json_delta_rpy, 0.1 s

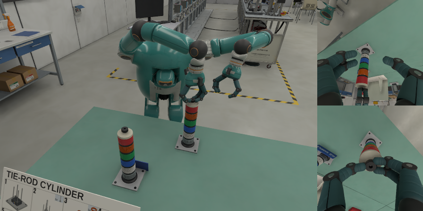R 518 109 255, 1 -1 -100, -43 90 -1, 13, tips 0 -17 129, 12 14 130, -12 14 130. L 416 277 236, 22 -26 -94, 76 64 0, 55, tips 0 36 134, 12 -36 135, -12 -35 135. Base. Camera 1316 -42 746, -84 0 -54, 0 100 1

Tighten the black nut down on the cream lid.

{"right": {"position": {"x": 0.1, "y": -0.3, "z": 0.0}, "rotation": {"roll": -0.3, "pitch": 0.0, "yaw": -10.6}, "grip": 0.00}}
